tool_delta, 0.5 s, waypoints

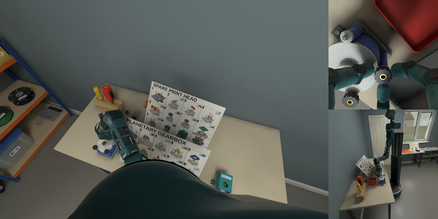R -284 767 326, 1 100 0, 100 -1 -2, 27, tips 0 -23 151, 18 11 151, -18 10 151. Base. Camera 861, 0 82 57, 100 0 0

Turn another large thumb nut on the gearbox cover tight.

R500500500501500446508t500500501i504502502m495502502 B500500500
